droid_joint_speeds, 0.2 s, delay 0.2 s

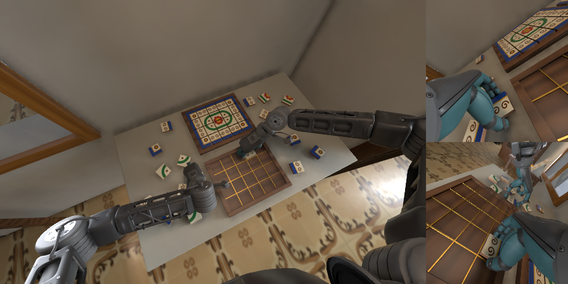R joints 71 66 -104 106 105 -48 -70, 399 -253 32, 0 -11 -99, -11 99 -11, 46, tips 15 16 124, 24 77 125, 7 77 125, -10 41 57. L joints 47 22 -95 113 8 -96 102, 374 -2 16, 1 1 -100, -99 -17 -1, 58, tips 15 -11 124, 24 -83 125, 6 -84 125, -10 -41 66. Torso joints 373. Base. Head -19 67. Camera 215 -19 733, 37 -13 -92, -33 -95 0

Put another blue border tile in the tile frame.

[0.00, 0.00, 0.00, 0.00, 0.00, 0.00, 0.00, 0.67, 0.001, -0.009, 0.003, 0.001, 0.006, 0.001, 0.001, 0.005, 0.005, 0.000, 0.007, -0.004, 0.00, 0.00, 0.00, 0.00, 0.00, 0.00, 0.00, 0.46, 0.000, -0.026, 0.000, 0.000, 0.026, 0.000, 0.000, 0.026, 0.000, 0.000, 0.000, 0.000, 0.000, 0.000, 0.000, 0.00, 0.00, 0.00]
